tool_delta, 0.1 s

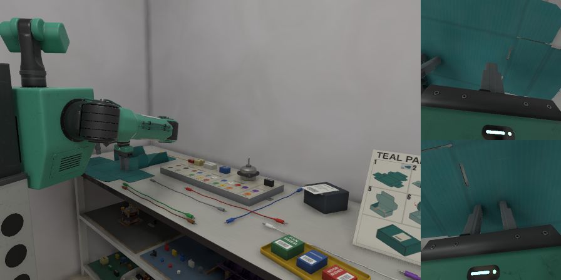R -445 459 1548, 0 100 0, -74 0 67, 33. L -607 396 1626, 12 99 -9, -73 15 66, 0. Base. Camera 1254, 0 19 98, 100 -1 0

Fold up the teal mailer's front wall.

R500501504 L544501508496498500501 B500500500
